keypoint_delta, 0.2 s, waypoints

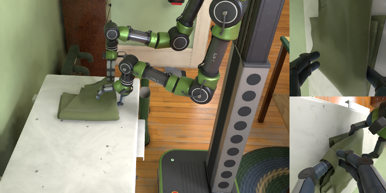R -131 990 1419, 1 74 -67, 2 -67 -74, 0, tips 0 -9 146, 12 5 147, -12 5 148. L -146 1029 1284, -71 71 -2, 71 71 1, 75, tips 0 46 145, 12 -45 147, -12 -45 147. Base. Camera 1929, 2 61 79, 100 -4 0

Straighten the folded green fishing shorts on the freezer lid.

R500500505500501500500501500t500519491i500488494m500485492 L500502500503503500497496500t500504500i500500500m500500500 B500500500
